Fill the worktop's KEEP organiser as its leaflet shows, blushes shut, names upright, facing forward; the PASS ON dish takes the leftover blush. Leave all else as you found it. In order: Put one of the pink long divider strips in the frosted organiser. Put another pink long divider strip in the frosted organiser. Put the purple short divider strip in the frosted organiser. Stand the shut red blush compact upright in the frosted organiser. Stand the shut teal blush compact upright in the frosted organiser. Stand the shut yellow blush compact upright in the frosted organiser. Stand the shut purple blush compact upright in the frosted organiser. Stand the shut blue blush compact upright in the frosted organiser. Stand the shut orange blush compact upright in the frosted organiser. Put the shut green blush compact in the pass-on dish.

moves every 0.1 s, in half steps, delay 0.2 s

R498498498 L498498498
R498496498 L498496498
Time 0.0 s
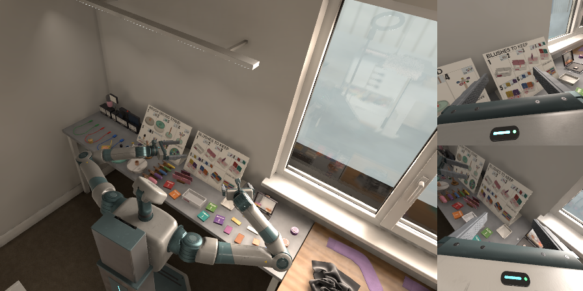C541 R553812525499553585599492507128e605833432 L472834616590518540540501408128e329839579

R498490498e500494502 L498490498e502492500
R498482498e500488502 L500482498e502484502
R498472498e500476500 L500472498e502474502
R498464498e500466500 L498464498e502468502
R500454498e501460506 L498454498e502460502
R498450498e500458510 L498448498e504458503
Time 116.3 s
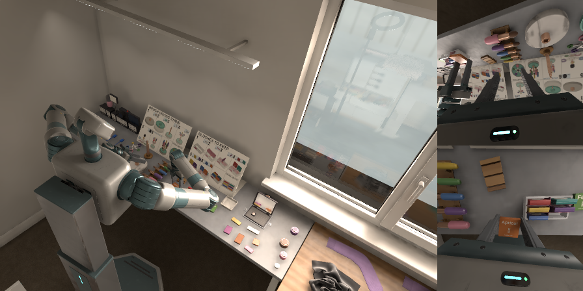C541 R469873571503600504573501432058e515814498 L409848600563564543435514575060e294769597

R550462473554492463500e537508424
R552466473554492462500
R552468471555494460500
R552468471555494460500
R551468469555496460500
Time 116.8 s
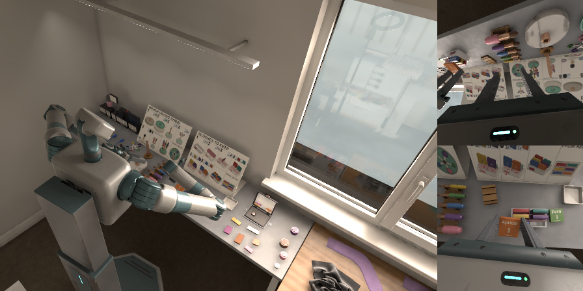C541 R480863566527587541577506437057e525814482 L409848600563564543435514575060e294769597

R549470467553496457500
R548470464553496457500
R548472464553496457500
R548476464553498455500
R544488464553498457500
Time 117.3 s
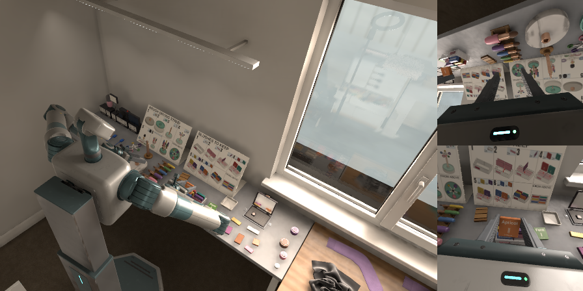C541 R492855558549546574582504443057e529817459 L409848600563564543435514575060e294769597

R537504464548498460500e488518457
R526526470536498470500e484520477
R514548482
R505550493507500493500
hold
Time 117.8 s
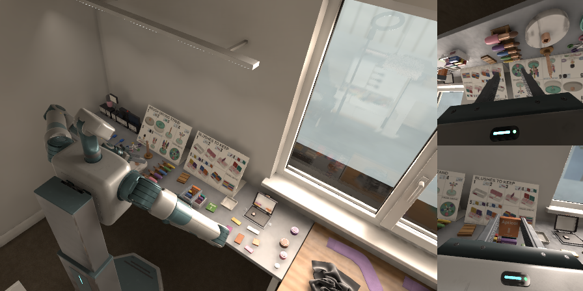C541 R501856551555502583584500445057e526821450 L409848600563564543435514575060e294769597

R500510498
hold
hold
hold
hold
hold
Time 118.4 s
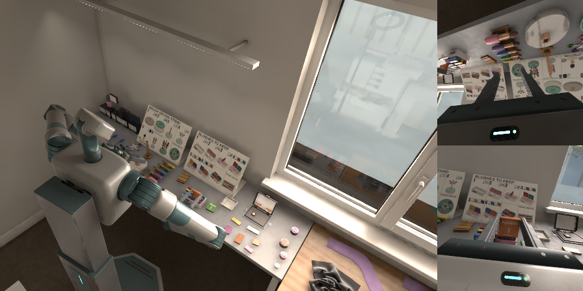C541 R501862550555500583583500445057e525823450 L409848600563564543435514575060e294769597

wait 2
R500514500
R500530500
R498538500
R498534500
R498530500
R500528498
R503526496
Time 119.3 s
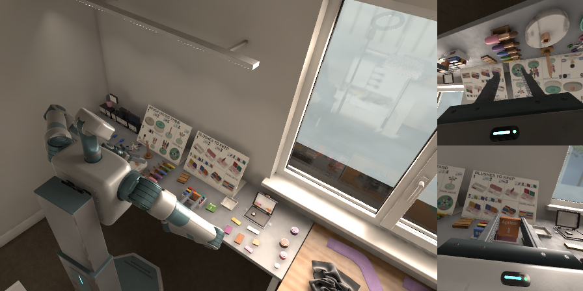C541 R501868551555500583583500445057e522825450 L409848600563564543435514575060e294769597

R503524496
R501522496e495502507
R501522496
R500522498
R500520498
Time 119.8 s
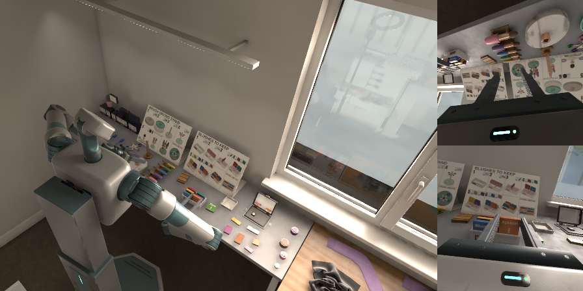C541 R501874550555500584584500445057e520827451 L409848600563564543435514575060e294769597

R500514498
hold
hold
hold
R500498498500500500510
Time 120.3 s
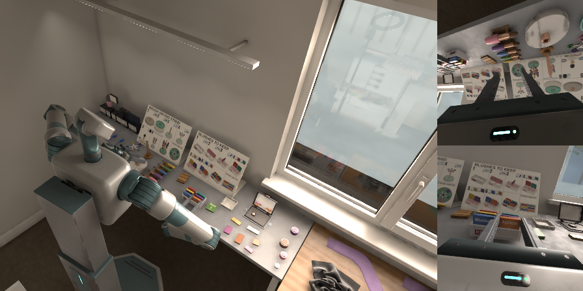C541 R501878550555500583583500445057e518828452 L409848600563564543435514575060e294769597

R500498498500500500503
R500494498
R498476498
R500452498
R505434497495498503500
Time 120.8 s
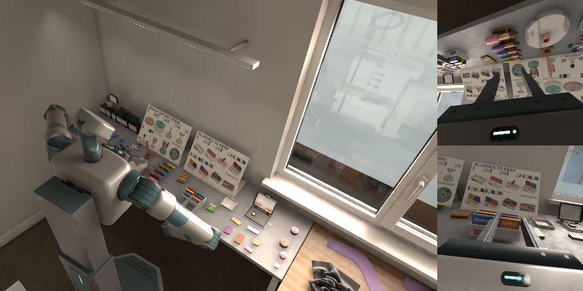C541 R501877550555500583583500445060e518828452 L409848600563564543435514575060e294769597

R515426495491498506500e550452485
R535432488477496514500e572426475
R554448482463496521500e586402466
R566478474452494527500
R569506470449492531500
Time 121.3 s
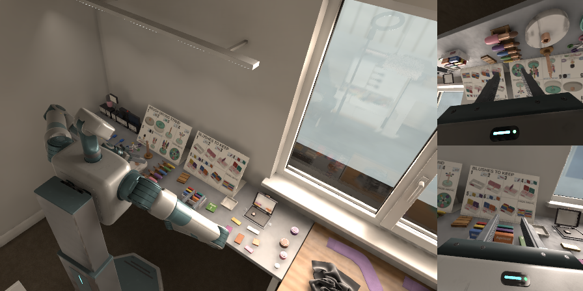C541 R507863549553516583584499446060e532815446 L409848600563564543435514575060e294769597

R567540470447492531500
R565560470450492529500
R552570473459494525500
R539564479470496519500
R519542487484498511500
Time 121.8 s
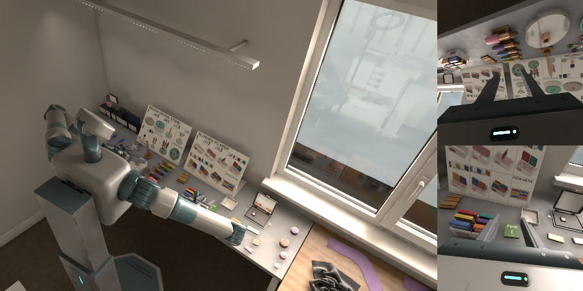C541 R522871543540557571588499452060e545793438 L409848600563564543435513575060e294769597

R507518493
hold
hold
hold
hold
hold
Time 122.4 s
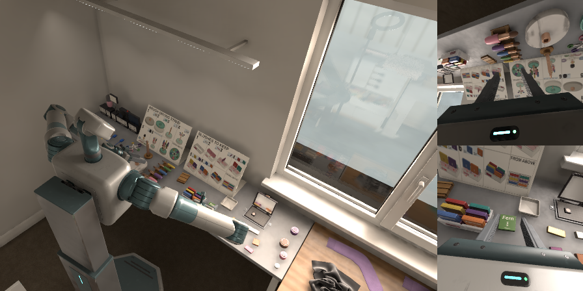C541 R525877541537564567588500452060e546791438 L409848600563564543435513575060e294769597

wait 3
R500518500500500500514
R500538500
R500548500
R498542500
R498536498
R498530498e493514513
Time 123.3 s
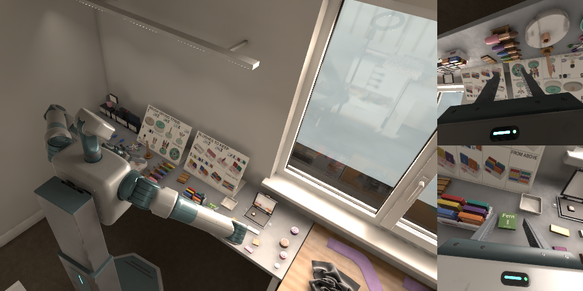C541 R525882541536564567588500452074e544794439 L409848600563564543435513575060e294769597

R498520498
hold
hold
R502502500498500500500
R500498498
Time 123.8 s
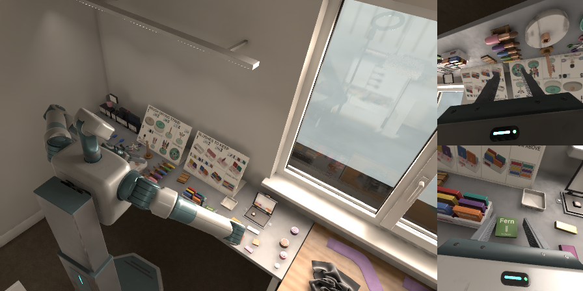C541 R524888541536564568588501452074e543797440 L409848600563564543435514575060e294769597

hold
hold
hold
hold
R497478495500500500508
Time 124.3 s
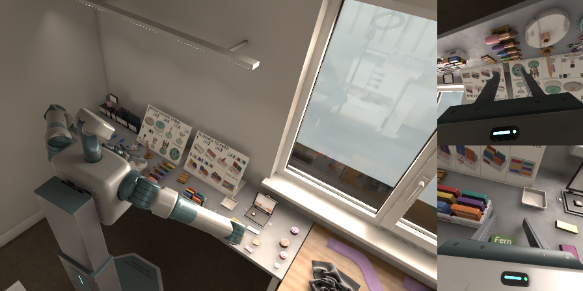C541 R525889541536565567588500452074e543797441 L409848600563564543435513575060e294769597

R492458488
R479444470500502500500
R463444450500504500500
R450454431500504500500
R445464424500504500500
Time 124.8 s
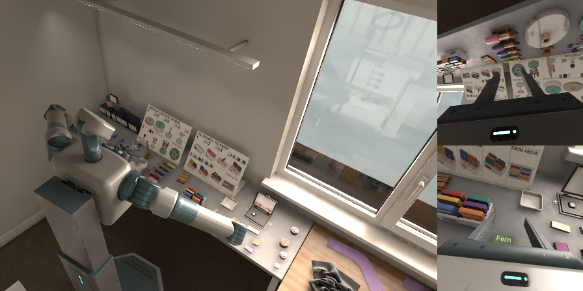C541 R521881537537565567587500451082e545793437 L409848600563564543435514575060e294769597

R450482431500504500500
R460496445502504498500
R476502467
hold
R496498497500500500500
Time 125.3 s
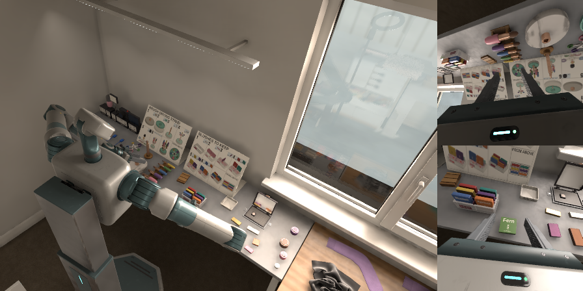C541 R512877524539564566586500449082e543794431 L409848600563564543435513575060e294769597

hold
hold
hold
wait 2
R500520498
R500540498500502500500e493518515
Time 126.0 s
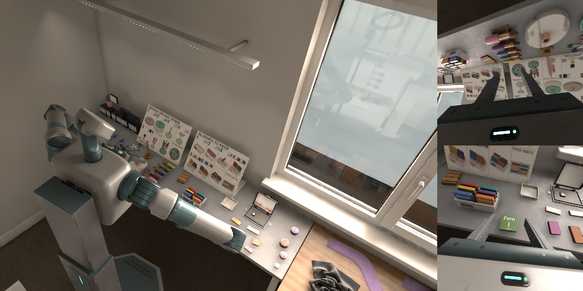C541 R511877523539564566586500449082e543795430 L409848600563564543435513575060e294769597

R498548498
R498542500
R498536500
R500532498
R498520498
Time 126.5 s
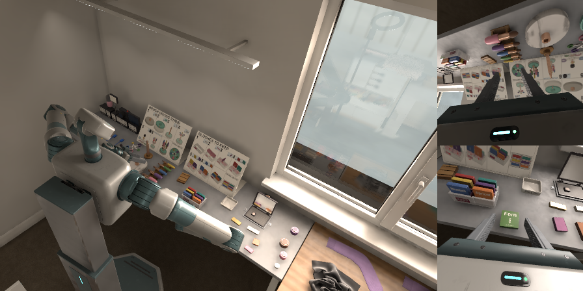C541 R511885523540564566586500448082e541798432 L409848600563564543435513575060e294769597

hold
hold
hold
hold
R500498498500500500460
R500498498500500500460
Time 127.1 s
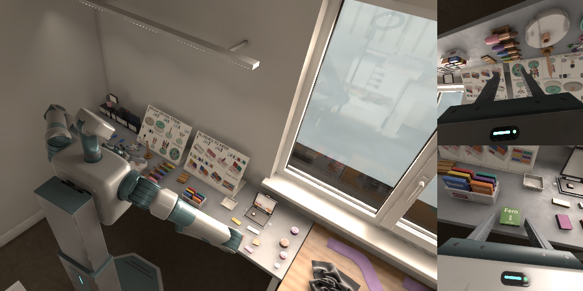C541 R511889523540564565586500448082e540801433 L409848600563564543435513575060e294769597

R500498498500500500460
R498500498500500500490
R498488500500500500490
R498468500500500500490
R504448503
R509438506
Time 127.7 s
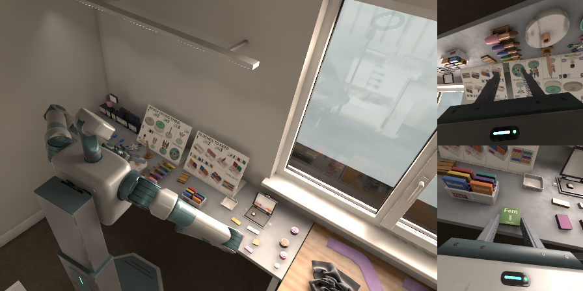C541 R511889523539565565586500448057e540801433 L409848600563564543435513575060e294769597

R527442519498500502500
R548454536493502505500
R571466552488504508500
R584478563486506510500
R591486566484506511500
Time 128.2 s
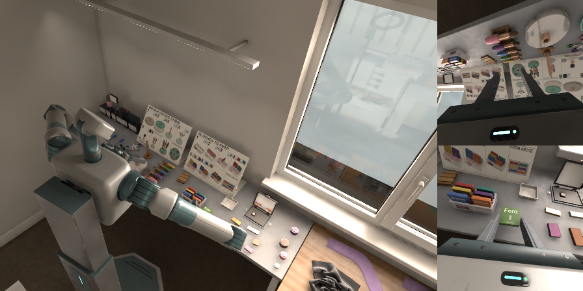C541 R516877526539566564585500448057e544793432 L409848600563564543435513575060e294769597

R591490568484506511500e522456545
R591494568484504511500e519460550
R591500566486506510500e514470556
R584506561486504508500
R570508550489504506500
